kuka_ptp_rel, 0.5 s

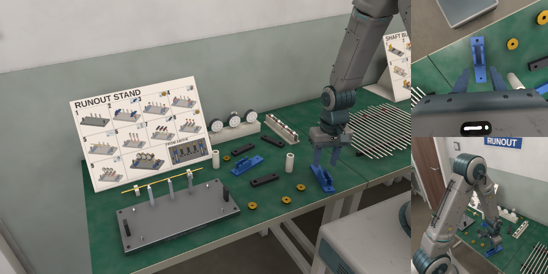R joints 2 33 -2 133 4 13 10, 419 -23 69, 1 0 -100, 31 95 0, 42. Torso joints 555. Base. Camera -145 560 668, 79 -28 -55, -37 -93 -6

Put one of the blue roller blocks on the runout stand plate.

PTP_REL {A1 1.34, A2 5.84, A3 1.27, A4 -0.97, A5 0.10, A6 -4.60, A7 -0.80}
